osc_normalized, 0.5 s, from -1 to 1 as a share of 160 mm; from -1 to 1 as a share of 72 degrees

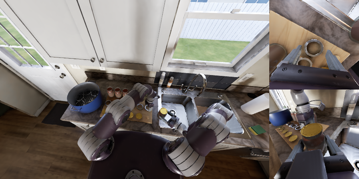R 382 -214 116, 69 68 -25, 71 -71 0, 75. L 476 -81 57, 0 0 -100, -95 -30 0, 82. Base. Camera 19 6 895, 62 8 -78, 12 -99 0

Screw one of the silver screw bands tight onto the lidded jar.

[0.000, 0.000, 0.000, 0.000, 0.000, 0.000, -0.37, 0.005, -0.012, -0.168, 0.000, 0.000, 0.000, -0.74, 0.000, 0.000, 0.000]
